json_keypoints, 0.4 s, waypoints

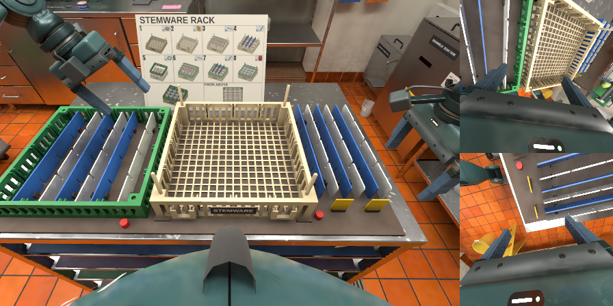R 369 -332 176, 0 0 -100, 100 0 0, 110. L 525 229 219, 0 -50 -86, 0 -86 50, 110. Base. Head 0 48. Camera 108 0 504, 67 0 -74, 0 -100 0
{"right": {"points": [369.0, -331.9, 295.7, 304.4, -332.3, 175.5, 434.4, -332.3, 176.0]}, "left": {"points": [524.5, 289.7, 322.5, 524.3, 173.3, 251.3, 524.8, 285.7, 186.1]}, "base": [0.0, 0.0, 0.000], "head": [-0.001, 0.839]}

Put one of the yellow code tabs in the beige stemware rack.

{"right": {"points": [368.9, -332.2, 287.1, 323.8, -332.7, 166.9, 415.1, -332.6, 167.4]}, "left": {"points": [524.3, 289.5, 322.2, 524.1, 173.0, 251.0, 524.5, 285.5, 185.8]}, "base": [-0.1, 0.1, 0.000], "head": [0.000, 0.837]}
